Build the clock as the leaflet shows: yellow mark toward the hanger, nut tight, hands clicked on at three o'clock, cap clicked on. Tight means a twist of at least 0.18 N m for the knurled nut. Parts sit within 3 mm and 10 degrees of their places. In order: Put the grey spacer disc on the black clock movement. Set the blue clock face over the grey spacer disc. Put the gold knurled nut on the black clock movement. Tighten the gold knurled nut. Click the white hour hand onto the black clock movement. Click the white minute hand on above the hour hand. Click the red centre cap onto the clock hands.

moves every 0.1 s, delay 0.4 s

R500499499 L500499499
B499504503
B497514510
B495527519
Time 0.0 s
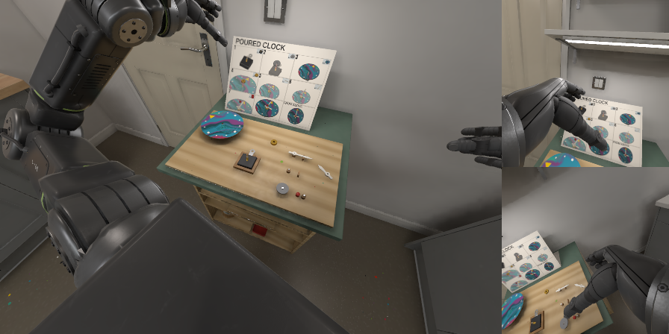C553 R575542295444555562582528550080t513490603i518589604m503590605r489590602l476588586e621534197 L485529371574555538521535409081t513510603i518411604m503411605r489410602l476412586e400560314

L493501501 B493540528
B490549535
B488556539
B488558540
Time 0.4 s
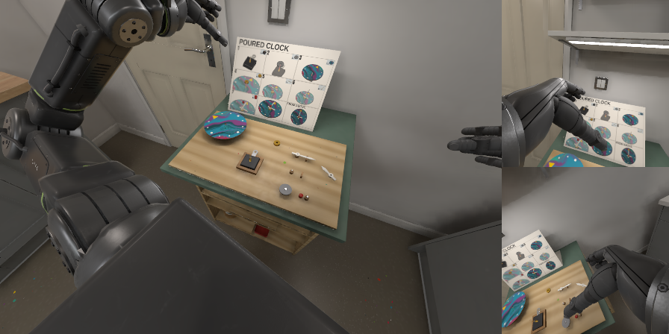C553 R575543296443555562582528550080t513490603i518589604m503590605r489590602l476588586e621534196 L484529371574555538521535409081t513510603i518411604m503411605r489410602l476412586e401560315

B488557540
B489551537
B491543531
B494532523
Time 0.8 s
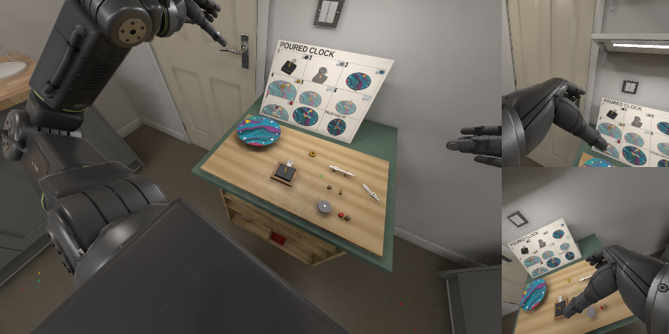C553 R575542295444555561582528550080t513490603i518589604m503590605r489590602l476588586e624534193 L484529371574555538521535409081t513510603i518411604m503411605r489410602l476412586e404560314

B497520514
hold
hold
hold
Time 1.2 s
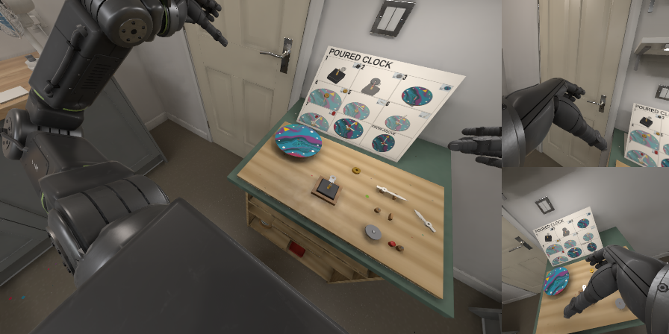C553 R576542295444556561582528550080t513490603i518589604m503590605r489590602l476588586e624534195 L485529371575555538521535409081t513510603i518411604m503411605r489410602l476412586e403560314

hold
hold
hold
R499500499
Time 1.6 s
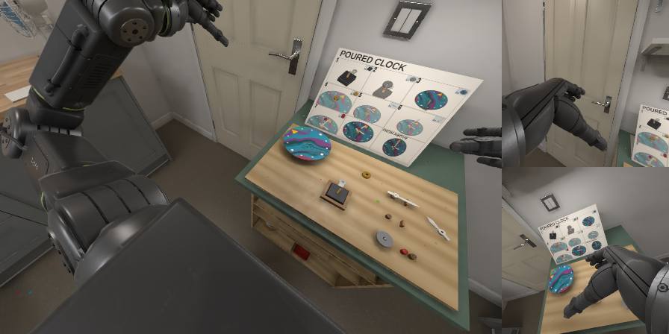C553 R575543295444555562582528550080t513490603i518589604m503590605r489590602l476588586e620534197 L485529371574555538521535409081t513510603i518411604m503411605r489410602l476412586e399560315

hold
hold
hold
hold
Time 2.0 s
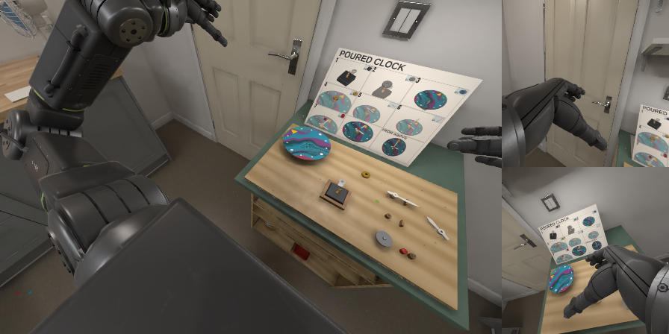C553 R575542296444555561582528550080t513490603i518589604m503590605r489590602l476588586e622534197 L485529371574555538521535409081t513510603i518411604m503411605r489410602l476412586e400560314

hold
Rm500497500
Ri498500500m500480498r500487501l500496502
Ri496500500m501457483r500463494l502476506
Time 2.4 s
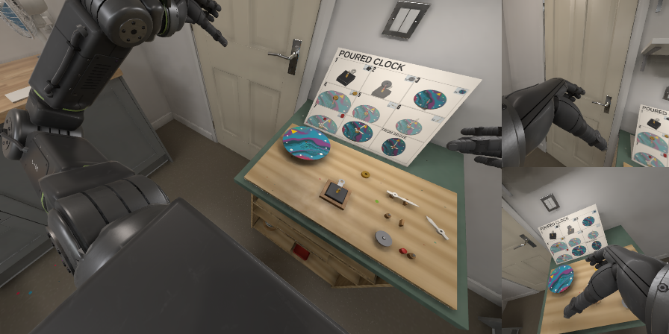C553 R575542296444555561582528550080t513490603i518589604m503590605r489590602l476588586e621534197 L485529371574555538521535409081t513510603i518411604m503411605r489410602l476412586e400560314

Ri495500500m502453463r502447471l505451493
Rm501469463r502458456l506450469
Rm501488476r502482463l504470460
Rr501496482
Rm500499495l500500490
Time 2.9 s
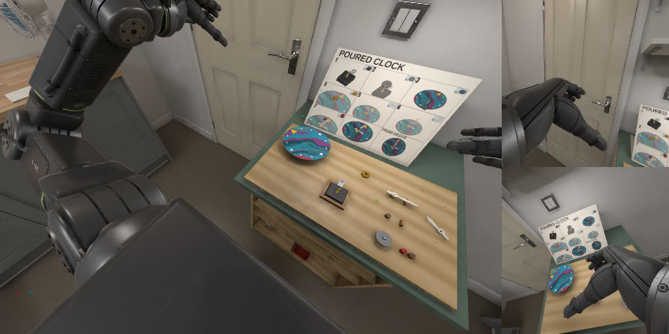C553 R575543296444555561582528550071t513490603i515589604m504558597r489565601l477573591e621534197 L485529371574555538521535409081t513510603i518411604m503411605r489410602l476412586e400560314

Rt500501501i500498501r500500496l500501496
R501502498501496498500t500507501i500493500
R502506497502492495500t500510499i500488493
R504511496503485491500t500512494i500488489r500500499
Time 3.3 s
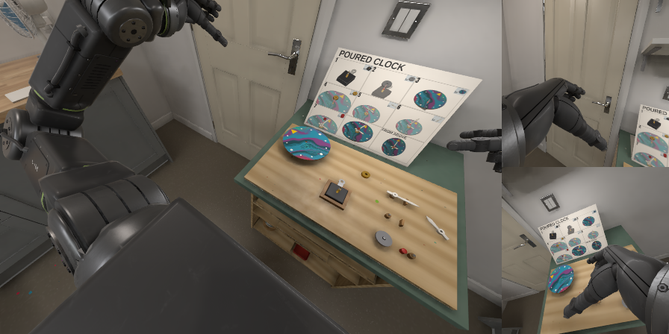C553 R575542296444555562582528550060t513489603i513587604m505537566r492534559l482532553e621534197 L485529371574555538521535409081t513510603i518411604m503411605r489410602l476412586e400560314

R506515495504480487500i500496494
R507519494506474484500i500498494
R508522494507470481500
R509524493507467480500t499496491i500498497
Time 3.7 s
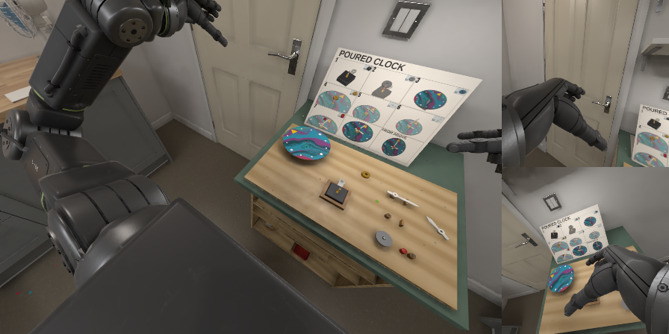C553 R575544295442557559580525555048t512496603i513576602m505537562r492534556l482533550e622536195 L485529371574555538521535409081t513510603i518411604m503411605r489410602l476412586e400560314

R509525493507466478500t499497492
R509525493508465478500t499502495i500499500
R508525493508465478500t500507500i501493499m500500499r500500499l501500499
R508526493508464478500t500502496i500500499m501500500r500499500l501500500
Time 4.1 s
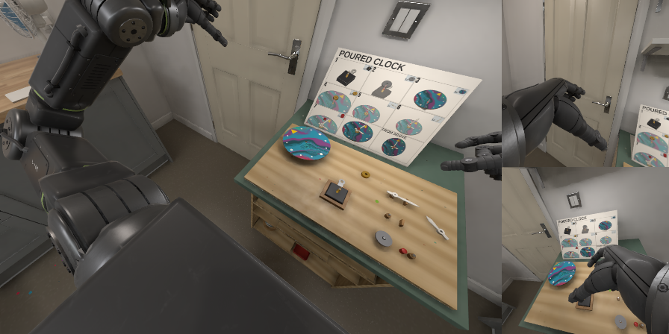C553 R578552293438567541558504581036t513505600i513572594m505537562r492534556l482533550e621543189 L485529371574555538521535409081t513510603i518411604m503411605r489410602l476412586e400560314

R507526492508464477500t500504500i500496500m500500499r500500499
R507526492508464477500t500498497i500504501m500500501r500500501e502504508
R507525492508464478500i500503501e503503511
R506526492508464478500e504506513
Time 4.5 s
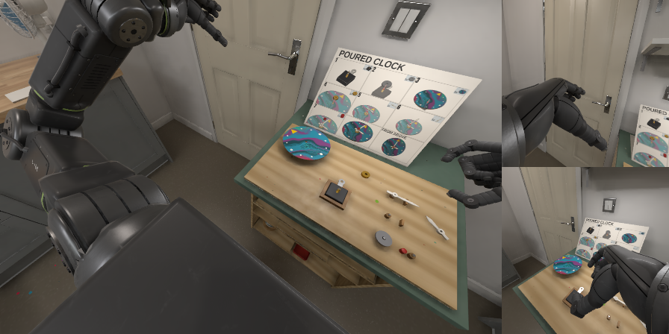C553 R581561290443579523519485597030t513509596i513568593m505537562r492534555l482533549e621548187 L485529371574555538521535409081t513510603i518411604m503411605r489410602l476412586e400560314

R505526492507464478500e504507516
R505526492508464477500r500500499e504507517
R505525492508465477500e503504517
R505523492508465477500
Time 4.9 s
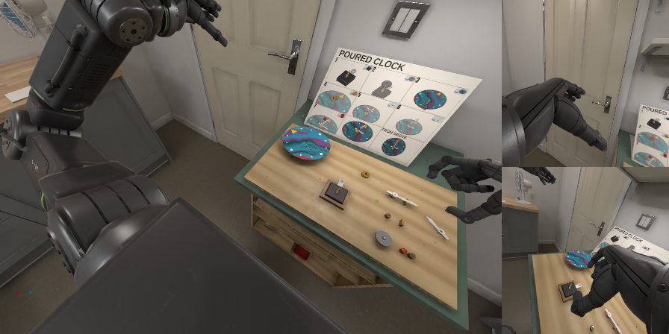C553 R584571287459591510472477593034t513508593i513571594m505537563r492534556l482533550e622550190 L485529371574555538521535409081t513510603i518411604m503411605r489410602l476412586e400560314

R504523492507465477500
R504522493507464477500
R503523493507465478500
R504530493506472483500
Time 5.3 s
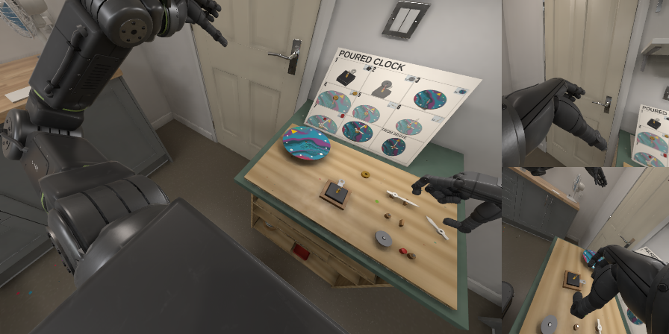C553 R587580285482598506431483570034t513507593i513572594m505537563r492534555l482533550e623552195 L485529371574555538521535409081t513510603i518411604m503411605r489410602l476412586e400560314

R505541492503482488500
R505547493502491494500e499512499
R504547495e499511498
R502537497
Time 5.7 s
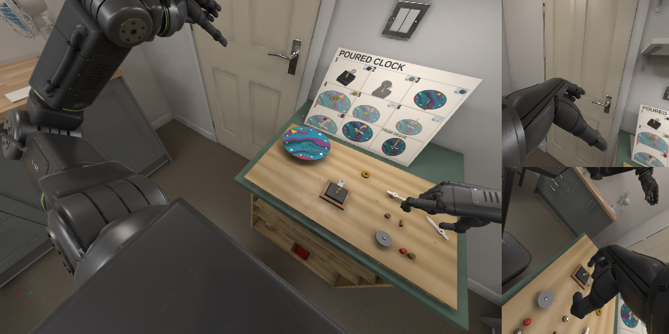C553 R589589283504599512407499536034t513507593i513572594m505537563r492534555l482533550e624553200 L485529371574555538521535409081t513510603i518411604m503411605r489410602l476412586e400560314

R500527498500500499500
R499515499
R499508499
R500503499
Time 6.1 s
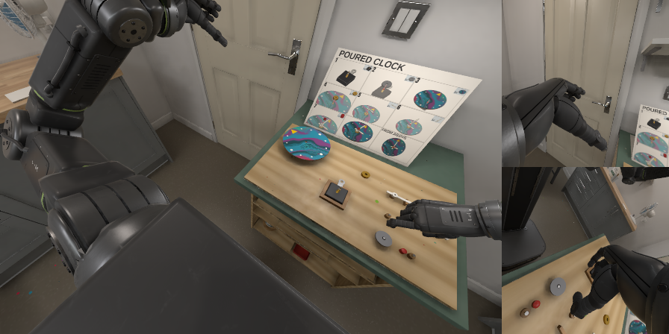C553 R590605281508599514404504528034t513507593i513572594m505537563r492534555l482533550e624558199 L485529371574555538521535409081t513510603i518411604m503411605r489410602l476412586e400561314

hold
hold
hold
hold
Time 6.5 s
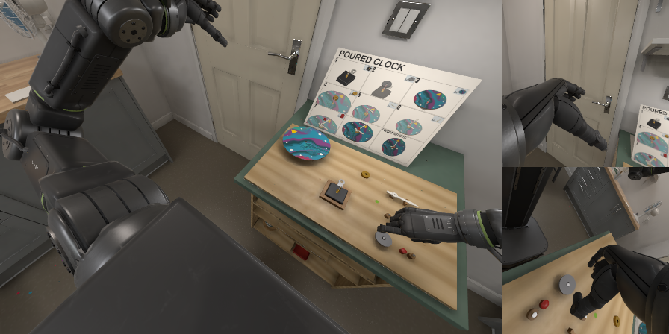C553 R590609281508599513404504528034t513507593i513572594m505537563r492534555l482533550e624559199 L485529371574555538521535409081t513510603i518411604m503411605r489410602l476412586e400561314

hold
R499499498
hold
hold
R500499499
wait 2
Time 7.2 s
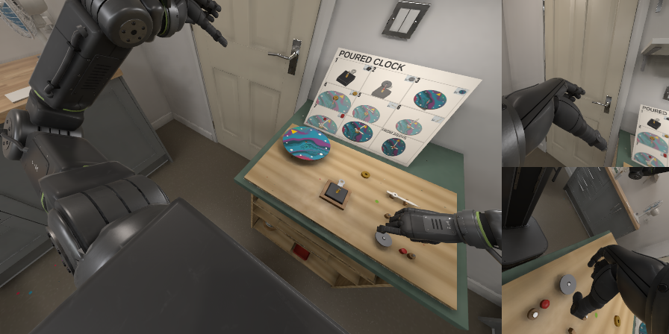C553 R590609281508599513404504528034t513507593i513572594m505537563r492534555l482533550e624559199 L485529371574555538521535409081t513510603i518411604m503411605r489410602l476412586e400560314

R501501501497500502500
R502504502493500505500
R502510504491500506500
R502515504490500506500
R501521502493500505500
R501524501495500503500
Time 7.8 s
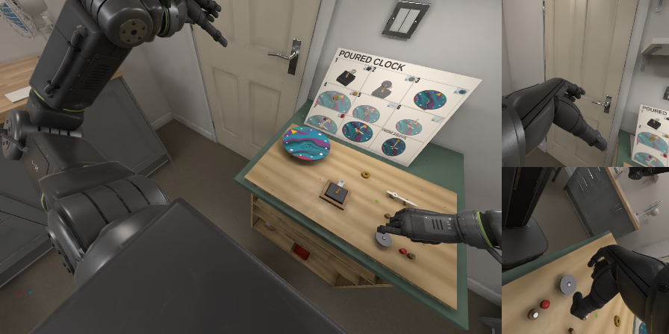C553 R591609282506599510404503528034t513507593i513572594m505537563r492534555l482533550e624559201 L485529371574555538521535409081t513510603i518411604m503411605r489410602l476412586e400561314

R500525500
R500523499
R500517499
R500511499t500502498i500497497
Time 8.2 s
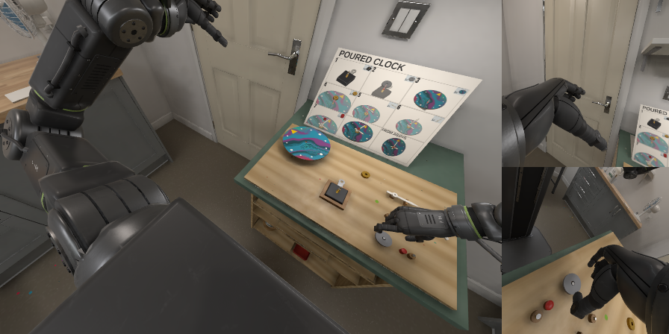C553 R591615282500600501404500528034t513507593i513572594m505537563r492534555l482533550e624562206 L485529371574555538521535409081t513510603i518411604m503411605r489410602l476412586e400560314

Rt500506497i500495497
Ri500495498
Rt500504499i500496500
Rt501505500i501495500
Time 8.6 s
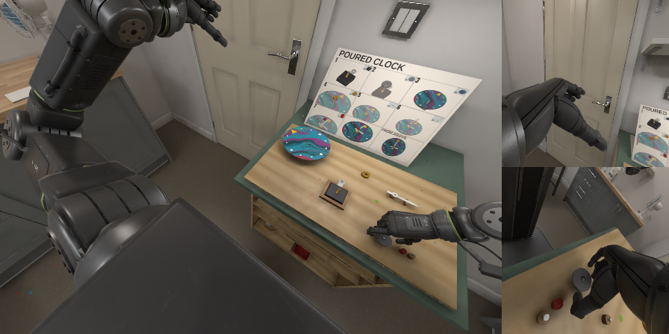C553 R591622282500600500404500528034t513507593i513572594m505537563r492534555l482533550e623565207 L484529371574555538521535409081t513510603i518411604m503411605r489410602l476412586e400561314

Ri501495500
Ri501495500
Rt500499500i500497500
Rt499499499i500498499m500500499
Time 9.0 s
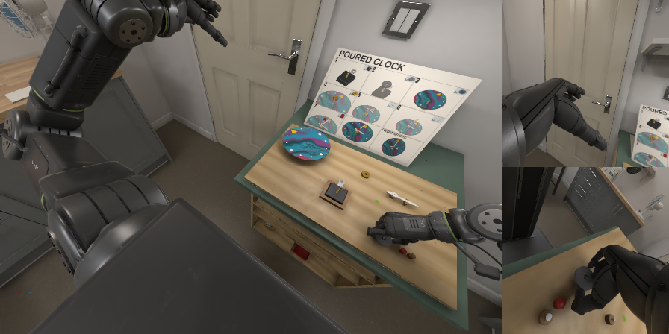C553 R591623282500600500404500528025t513514590i513565592m505537563r492534555l482533550e623565207 L485529371574555538521535409081t513510603i518411604m503411605r489410602l476412586e400561314

Rt499502499i500497498m500500497r500500498l500500498
Ri500497499
R500499499t501504500m500500497r500500497l500500498
R500497499t501504500i500496500m500500497l500500498
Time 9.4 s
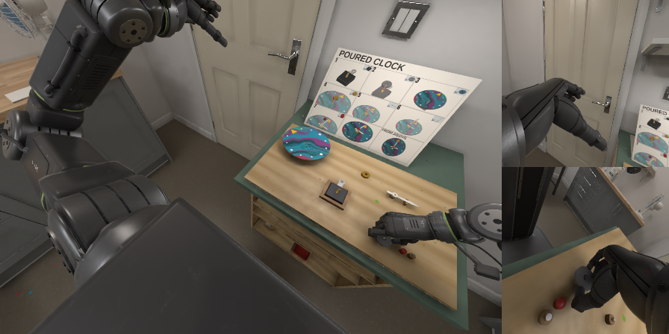C553 R591623282500600500404500528022t513514591i514562592m505537563r492534555l482533550e623565207 L485529371574555538521535409081t513510603i518411604m503411605r489410602l476412586e400561314

R500494499i501495499r500500498
R499491499m500500497r500500498l500500498
R499490499t500505499i501495499r500500498
R500490499
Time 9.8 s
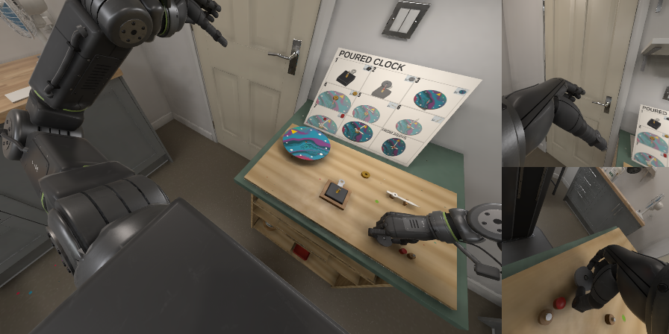C553 R591623282500600500404500528021t514516591i514561591m505537558r492534552l482533547e623565207 L485529371574555538521535409081t513510603i518411604m503411605r489410602l476412586e400561314

R500492499m500500498r500501498l500501498
R500494499
hold
R500498499
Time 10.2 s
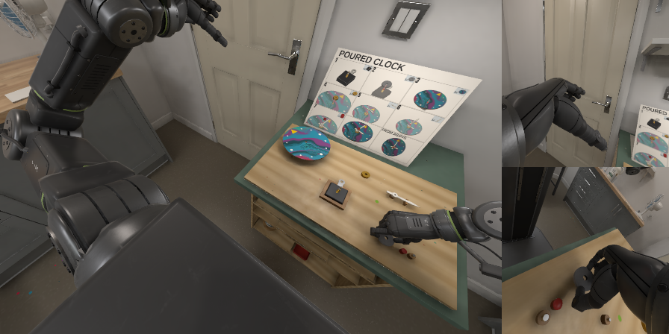C553 R591620282500600500404500528020t514516591i514561591m505537556r492533550l482533546e623564207 L485529371574555538521535409081t513510603i518411604m503411605r489410602l476412586e400561314

Rm500501499r500501499
hold
hold
R499492501500503500500
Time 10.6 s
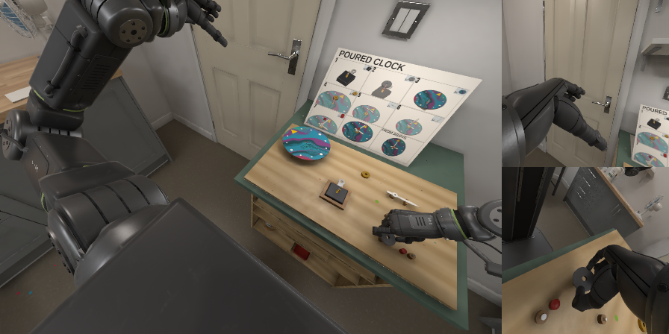C553 R591619282500600500404500528020t513516591i514560591m505537554r492535548l482534544e623564206 L485529371574555538521535409081t513510603i518411604m503411605r489410602l476412586e400561314

R497485504500508500500e501492499
R493479509501516501500e501490498
R489478515501523501500e501490499
R485480523500531501500e501492503
R481483530500536502500e501491510
R478487536500540502500
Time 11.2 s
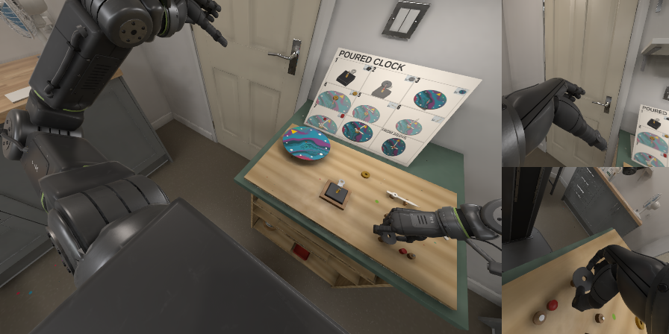C553 R590615284500600500407500536020t513516591i514560591m505538554r492535548l482534544e624562206 L485529371574555538521535409081t513510603i518411604m503411605r489410602l476412586e400561314

R476491539501541502500
R474495540501542502500
R474498539501542502500
R476501537501541502500
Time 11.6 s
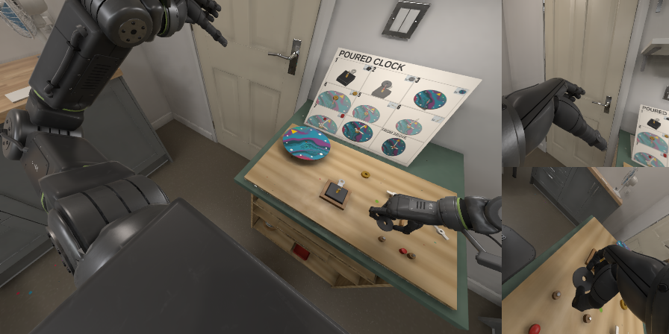C553 R585609292499600499424499565020t513516591i514560591m505538554r492535548l482534544e624558209 L485529371574555538521535409081t513510603i518411604m503411605r489410602l476412586e400560314

R478502534501538501500
R483504528501533501500
R487505521501528501500
R492506514500520501500t501505498i500496499
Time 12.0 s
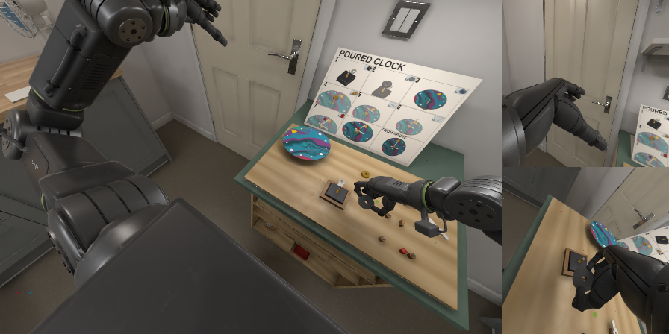C553 R576608307496600500470499595020t513516591i514560591m505538554r492535548l482534544e623557221 L485529371574555538521535409081t513510603i518411604m503411605r489410602l476412586e400560314

R495506508500513500500
R497505503500507500500
hold
R500501499
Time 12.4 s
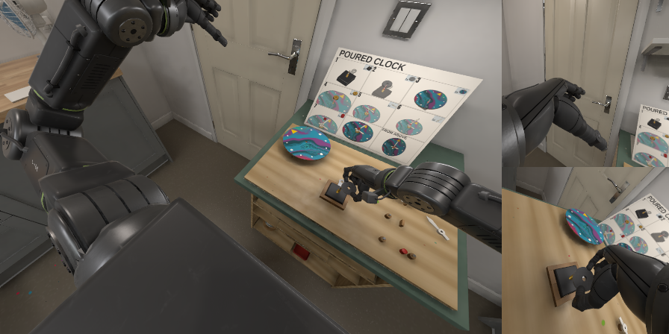C553 R571609315495600501502499600020t513516591i514560591m505538554r492535548l482534544e620561232 L485529371574555538521535409081t513510603i518411604m503411605r489410602l476412586e400560314

hold
hold
R500500499
hold
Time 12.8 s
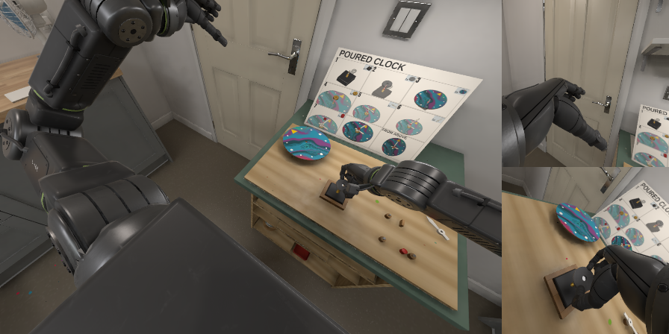C553 R570611317495600501511499599020t514517591i514561592m505538554r492535548l482534544e619562235 L485529371574555538521535409081t513510603i518411604m503411605r489410602l476412586e400560314

R500501499496500500500
R500502499493500500500
R500504499492500500500
R500506499494500500500
R500508498
R500510498e499501502
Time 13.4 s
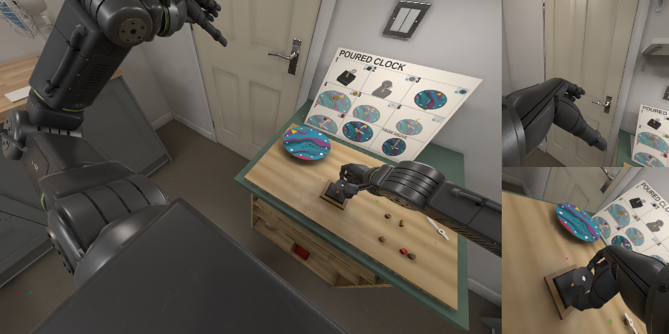C553 R570611317495600498510503599020t514517591i514561592m505538554r492535548l482534544e619562236 L484529371574555538521535409081t513510603i518411604m503411605r489410602l476412586e400560314

R500511498
R500511499
R500511499
R500510499
